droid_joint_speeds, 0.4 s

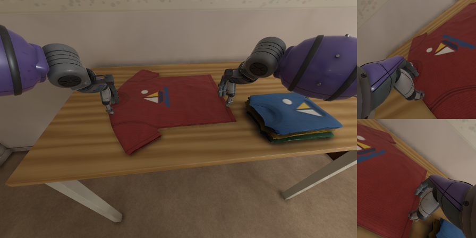R joints 126 55 -93 99 -118 62 -128, 626 -235 46, 0 0 -100, 100 1 0, 52, tips 15 14 124, 21 81 126, 4 81 125, -12 81 122. L joints -27 139 48 101 69 -46 71, 625 189 47, 0 0 -100, -100 0 0, 47, tips 15 -17 124, 21 -80 126, 4 -79 125, -12 -81 121. Torso joints 270. Base. Head -6 45. Camera 207 -9 374, 70 -7 -71, -11 -99 0

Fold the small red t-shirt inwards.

[0.00, 0.00, 0.00, 0.00, 0.00, 0.00, 0.00, 0.45, 0.000, 0.000, 0.000, 0.000, 0.000, 0.000, 0.000, 0.000, 0.000, 0.000, 0.000, 0.000, 0.00, 0.00, 0.00, 0.00, 0.00, 0.00, 0.00, 0.46, -0.003, 0.030, 0.003, 0.000, -0.008, 0.000, 0.000, -0.009, 0.000, 0.000, 0.000, 0.000, 0.000, 0.000, 0.000, 0.000, 0.00, 0.00]
